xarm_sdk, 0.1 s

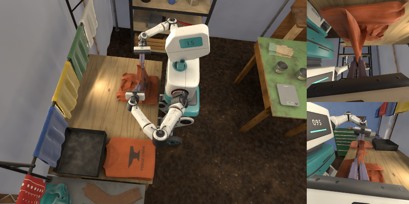R 336 -95 1000, -7 95 -30, 99 3 -13, 5. L 336 67 1002, -9 -89 -45, 99 -3 -13, 4. Base. Camera 237 864 2304, -1 -46 -89, -99 -8 6
right.set_servo_cartesian([336.4, -95.4, 1000.0, -157.6, -70.8, 70.7])
right.set_gripper_position(30)
left.set_servo_cartesian([336.0, 67.3, 1001.8, -163.3, 62.2, 103.2])
left.set_gripper_position(29)
base.move(0.0, 0.0, 0.0)

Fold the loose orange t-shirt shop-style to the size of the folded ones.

right.set_servo_cartesian([343.7, -95.6, 994.0, -154.7, -70.3, 67.9])
right.set_gripper_position(44)
left.set_servo_cartesian([343.4, 67.1, 994.8, -161.0, 62.1, 105.3])
left.set_gripper_position(44)
base.move(0.2, 0.0, 0.0)
